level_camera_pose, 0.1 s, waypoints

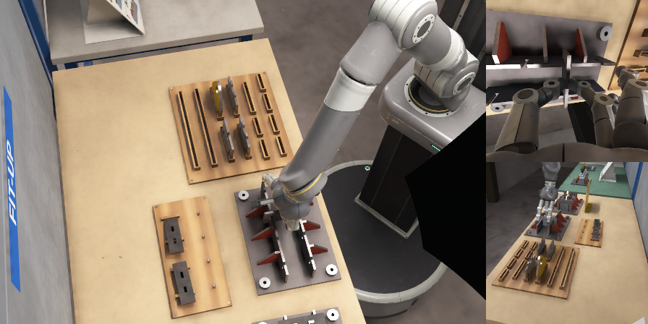R 150 1404 726, -5 97 22, -20 -22 95, 0, tips 0 -13 174, 30 95 176, 0 8 177, -30 97 176. Base. Camera 1477, 2 85 53, 100 -3 0
R537851431495597522480478595000t500500500i500500500m500500500r500500500 B500500500

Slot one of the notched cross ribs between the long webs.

R537853431494596527480472594000t500522488m500467480 B501500500
